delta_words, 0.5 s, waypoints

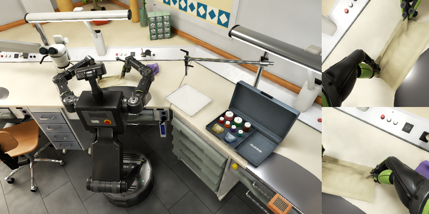R -425 1192 1605, -39 89 -25, -9 24 97, 0, tips 18 49 123, 26 54 127, 5 38 119, -10 43 56, -22 42 51. L -632 1186 1565, -7 95 -30, -24 -31 -92, 0, tips 14 -41 125, 22 -45 124, 6 -51 127, -10 -43 56, -22 -42 51. Base. Camera 1235, -4 71 70, 100 6 0

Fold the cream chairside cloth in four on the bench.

R tipaway 0t502531481i492478490m499495496r500500500l500500500 L right 0t505461479i496515493m497522487r500500500l501501501 B500500500
